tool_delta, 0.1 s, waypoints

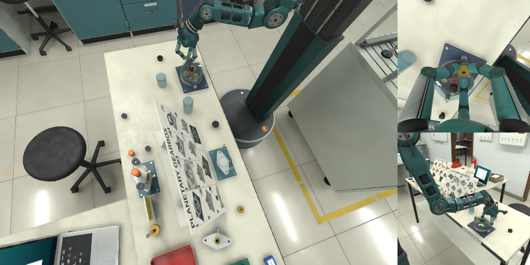R -13 702 686, -1 100 0, 98 1 20, 20, tips 0 -18 151, 16 9 151, -16 9 151. Base. Camera 787, 6 93 37, 100 -6 0

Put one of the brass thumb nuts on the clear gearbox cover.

R500500500500500500503t500498500i501500500m499500500 B499500500
